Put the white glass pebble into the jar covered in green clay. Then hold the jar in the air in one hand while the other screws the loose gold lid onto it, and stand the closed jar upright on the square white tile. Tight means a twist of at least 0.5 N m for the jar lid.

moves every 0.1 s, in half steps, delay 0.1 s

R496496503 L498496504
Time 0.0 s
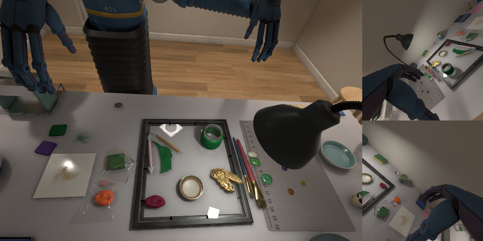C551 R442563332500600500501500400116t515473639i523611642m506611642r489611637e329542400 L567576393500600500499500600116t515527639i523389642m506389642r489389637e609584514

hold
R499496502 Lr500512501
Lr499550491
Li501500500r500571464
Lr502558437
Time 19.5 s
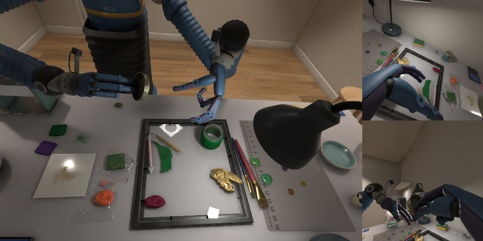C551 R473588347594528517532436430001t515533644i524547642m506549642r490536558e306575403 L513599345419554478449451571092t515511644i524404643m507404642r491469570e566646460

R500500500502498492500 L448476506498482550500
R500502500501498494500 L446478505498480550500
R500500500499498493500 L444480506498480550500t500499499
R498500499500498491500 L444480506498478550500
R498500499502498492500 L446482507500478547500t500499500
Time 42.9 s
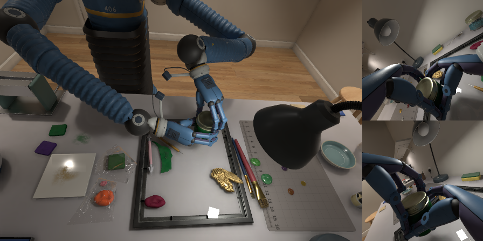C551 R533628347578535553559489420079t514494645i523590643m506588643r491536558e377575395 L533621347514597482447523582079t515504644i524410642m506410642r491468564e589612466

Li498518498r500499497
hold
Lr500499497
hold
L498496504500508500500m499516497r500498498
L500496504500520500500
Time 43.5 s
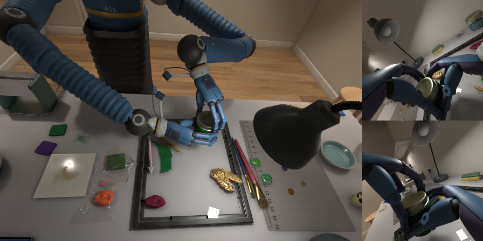C551 R533629347578535553559489420079t514494645i523590643m506588643r491536558e377575395 L533621347514597482447523582080t515505644i523410642m507410642r491466559e589612466

L500496504500530500500
L503494504500536500500
L503496504500540500500
L503496504500540500500
L503496504501540503500
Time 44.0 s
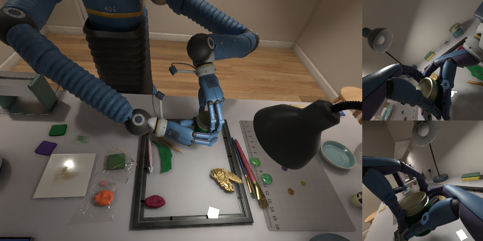C551 R533629347578535552559489420079t514494645i523590643m506588643r491536558e377575395 L533621347510597479471523593080t515505644i523410642m505410642r491465558e594609474

Rt500522503 L503496504501542503500t500476503m501516497
L504496502499542502500
L504496502499542502500
L504496502499540502500e514478522
L502496501500540500500
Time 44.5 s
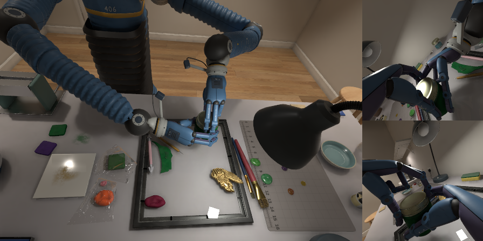C551 R533629347578535552559489420078t514495645i523590643m506589643r491536558e377575395 L534621347502597478503522597080t515505644i523410642m506410642r491465558e599603483

L502496501500542500500
L502494501499542502500
L504496502499540502500t499475503
L504496502500540500500
L503496499500542500500
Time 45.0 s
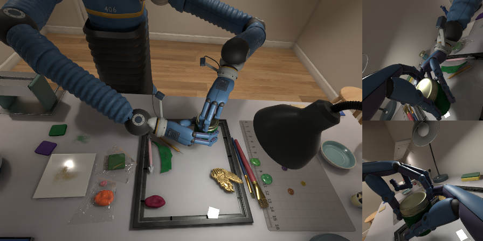C551 R533628347578535552559488420079t513495645i523590643m506589643r491536558e377575395 L534621347493597478541523588080t515505644i523410642m506410642r491465558e601600486

L501496498502542501500
L501496498501540503500
L500496500499540502500
L502496501500540500500
L500496500501542498500
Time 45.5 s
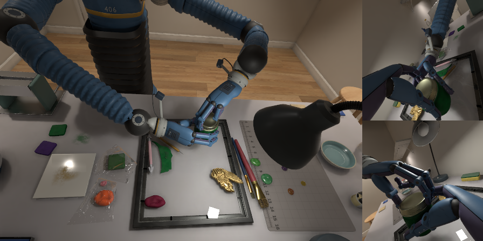C551 R533629347578535552559489420079t513495645i523590643m506589643r491536558e377575395 L535621347484597482570523567081t514505643i523410642m506410642r491465558e599603482

L501496498500542500500
L499496497500540500500
L501496498501540498500
R498494504 L498496499503540499500
L498496499502540501500
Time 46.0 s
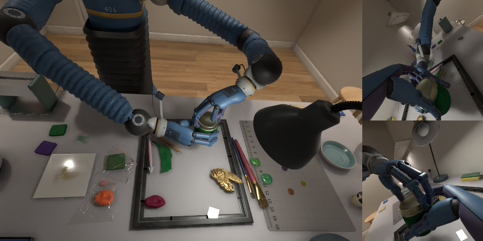C551 R533628347578535552559488420079t513495645i523590643m506589643r491536558e376575395 L535621346479597489590523537080t514505643i523410642m506409642r491465558e593608472

L499496497500542500500e467508444
Rt503522503 L499496497501542498500
L498494499501542498500
L496498498501542498500
L496498498501540498500t497476503
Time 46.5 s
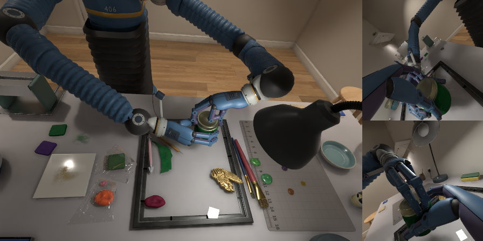C551 R533628347578535552558488420079t515494645i523590643m506588643r491536558e376575395 L536621346476597497597524502080t516505644i523410642m505410642r491465558e586610460

L496496498501532498500
R498494504500496500500 L497496501501524498500t494476503i500518499
Rt499522503m500486498 L496496503501518498500
L496496503501518498500
L497498501501518498500t492476503
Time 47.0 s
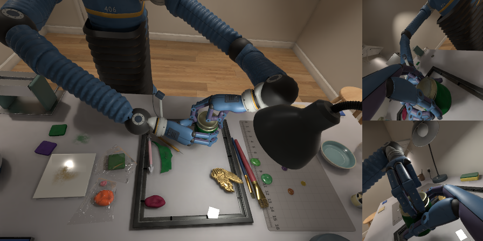C551 R533628347579535551558488419079t516494645i522590643m505588643r491536558e376575395 L535621346476597503595524480080t518505644i523410643m504410642r491465558e580610451

L496498500501518498500
Rt498522502 L496498500501516498500e485490475
L497496501501514498500t490477502
Rt497522503m501487498 L496496503501512498500e491488482
L496496503500512500500
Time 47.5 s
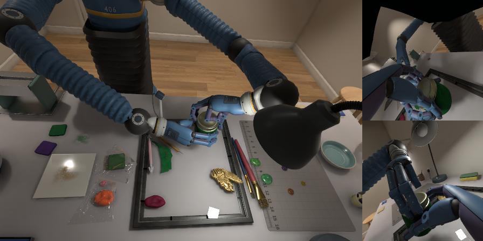C551 R533629347579535551557489419081t515493644i522590643m505588643r491536558e375575395 L535621345477597505593524470079t518505644i523411643m504410642r491465558e579608448

L497496501500514500500e487490480
L496498500500514500500
Lt490476503i500516499m503516497
R498494504500498500500 L498496504500498500500
R498494504
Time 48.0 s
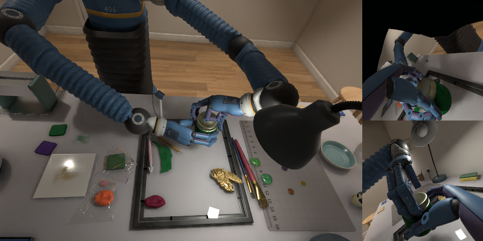C551 R533628347579535551557489419078t514496645i522590642m505588643r491536558e375575395 L535621345477597507590524464079t516505643i523411643m504410642r491465558e578606446

hold
hold
hold
Lt495485502i500512499m502512498
Lt498496501i500503500m501504500
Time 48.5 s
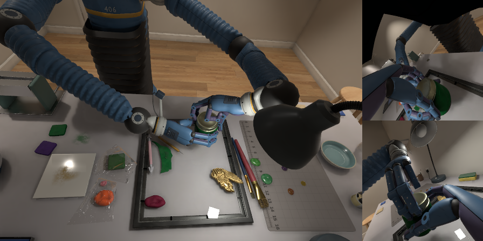C551 R533628346580534550556489418078t514495645i522590642m505588643r491536558e375575395 L536621345477597506592524468079t514504644i524411643m505410643r491465558e579606447

Lt500500501i500499500m500499500
Lt499500502
Lt500495500i500499500m500499500
Lt499501498m500499500
Lt500505498i500497500m500497500
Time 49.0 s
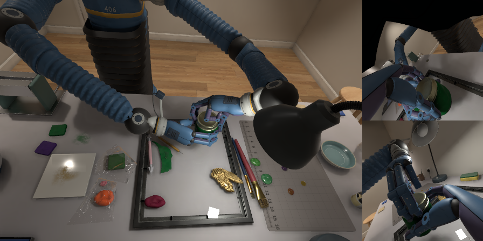C551 R533628347579535551558489419078t511496645i523589643m506588644r491536558e376575395 L535621345477597507591524466082t514505644i524409643m505408643r491465558e579606447

Lt500506498i500494499m500494499r500502504
Lt501510496i500493499m501495499r500502506
Rt503521503i500485499m500485497 Lt501504499i500496499r500502507
Lt501502500r500501507
Lt501497502i500501500r500501506
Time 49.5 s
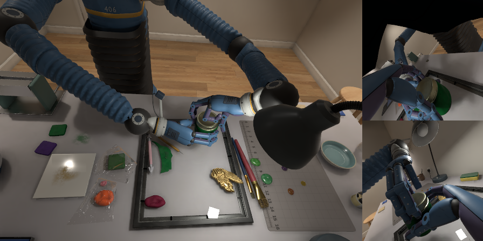C551 R533628347578535552558489419078t511496645i524589643m506588644r491536558e376575395 L535621345477597507591524465097t514514641i524401642m506402642r491467565e578606447

R497494501500502500500 Lt500502498r500501504
Rt504521503i499485499
L497492501
R498496504 L499482502t500504500i500497500m500497500e497490492
R496496503 L498470504e502478492
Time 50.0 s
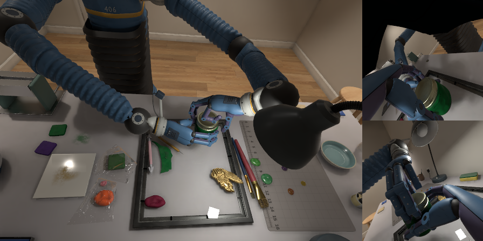C551 R533628347579535551557489419078t513496645i524589643m506588644r491536558e376575395 L535621345477597507591524465098t515515641i524402642m506402642r491469570e578606447

R487494500 L498454504e503468493
R473494496498502499500 L498448504e499472488
R447494485 L499452506
R420494477500504500500e453492492 L499468506
R398492468500506500500e432484494 L501480507
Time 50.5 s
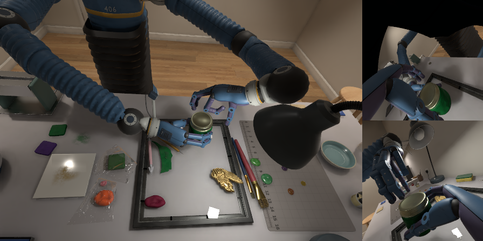C551 R528628345579535550557488418078t513495645i524589643m506588644r491536558e370575394 L536611346477597507591524465104t515518642i524399642m506399642r491469570e580599446

R387494467500506500500e422490495 L502488510
R382494465500506500500e420492499 L504490511
R380496464500506500500e421496502 L502492510
R382496465498506499500e424494505 L502492510
R382502465498504499500e432492507 L502494510
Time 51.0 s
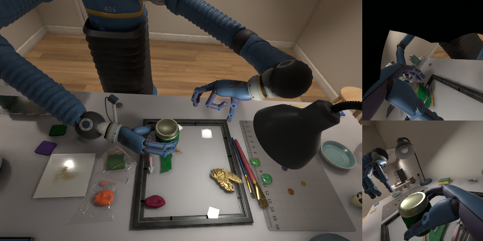C551 R496628334583535544551488415078t514495645i524589643m506588644r491536558e346571393 L537608348477597507591524465104t515518642i524399642m506399642r491469570e581598447

R382500465501504498500e443480508 L502492510
R382500465501506498500 L502492510
R382498465500506500500t503521503 L502492510
R382504465500506500500 L502492510
R383504465500506500500 L502492510
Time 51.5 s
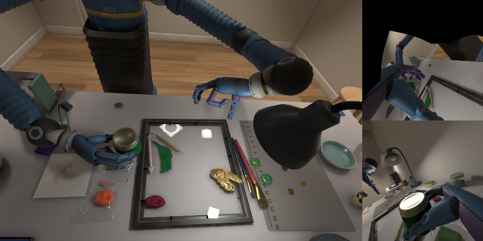C551 R465629324585534540546488412078t514496645i524589643m506588644r491536558e325567397 L537608350477597507591524465104t515518642i524399642m506399642r491469570e583598449

R382506465500506500500 L502492510
R382506465498506499500 L502492510
R383506466498506499500 L502492510
R388512465500506500500 L500492509
R398514468500504500500 L501492507
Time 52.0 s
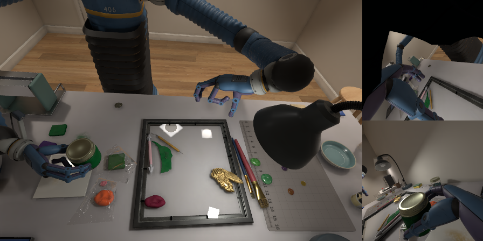C551 R434632314588534534540487409078t515495645i524589643m506588644r491536558e308567402 L538607352477597507591524466104t515518642i524399642m506399642r491469570e584598451

R420522477500504500500 L501492507
R445530485
R471528495
R489520499
hold
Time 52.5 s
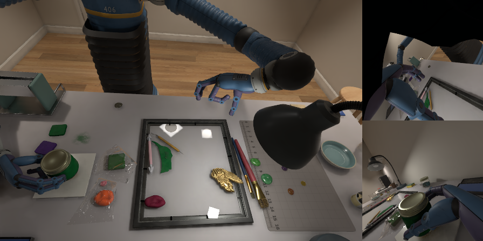C551 R419640309588534532538487408078t515495645i524589643m506588644r491536558e302570404 L539606353477597507591524465104t515518642i524399642m506399642r491469570e584598452

R499498502
hold
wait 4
R500496504
hold
R499496502 L498496504
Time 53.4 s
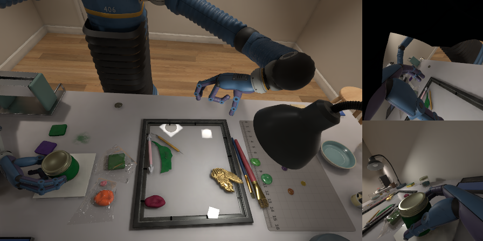C551 R419640309588534532538487408078t515495645i524589643m506588644r491536558e302571404 L539606353477597507591524465104t515518642i524399642m506399642r491469570e584598452

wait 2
L498494504
R499498502499500502500
R499500502499500506500
R501502503499500506500
R501504503 L499496502
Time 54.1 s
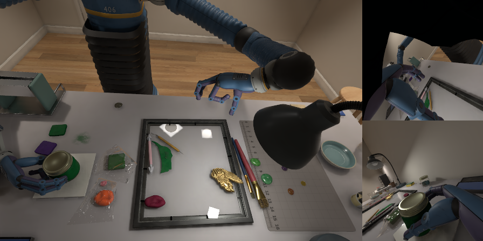C551 R419641309588536532538488408078t515495645i524589643m506588644r491536558e303571404 L539606353477597507591524465104t515518642i524399642m506399642r491469570e585598452

R498506504499500502500
R497504501
R497504501
R498506504
R499494502t500522503i498485499m499486497
